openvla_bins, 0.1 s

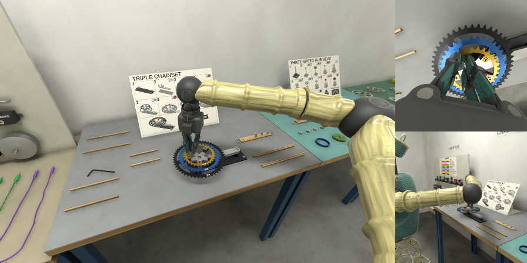R -23 57 676, 0 80 59, 96 16 -22, 14. Base. Camera 1383, 0 -81 -59

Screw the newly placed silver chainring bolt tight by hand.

130 128 128 128 98 105 32 128 128 128
